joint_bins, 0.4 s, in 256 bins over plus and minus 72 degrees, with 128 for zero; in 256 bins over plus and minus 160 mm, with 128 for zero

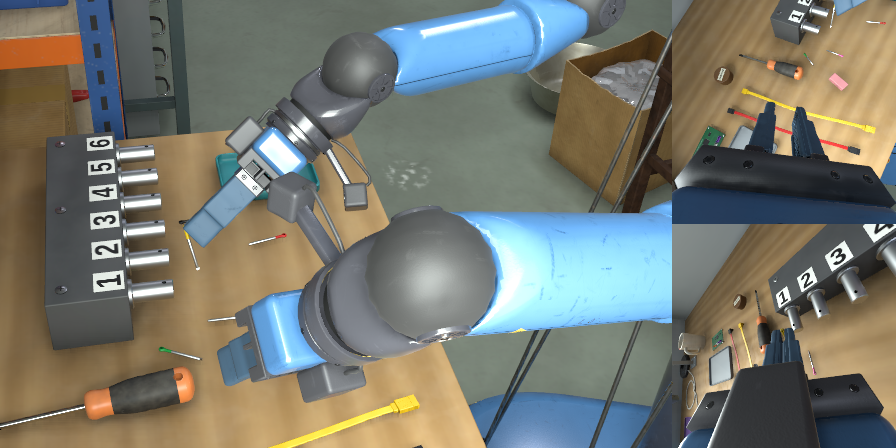R joints -14 -2 98 -4 -42 45, 590 -97 106, 80 15 -58, -23 -82 -53, 4. L joints 7 19 90 37 -92 95, 614 151 174, 32 -56 -77, -95 -18 -26, 24. Torso joints 740. Camera 759 638 710, -31 -72 -62, -93 37 4

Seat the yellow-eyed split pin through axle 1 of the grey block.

121 133 116 91 141 111 0 128 128 128 128 128 128 66 128
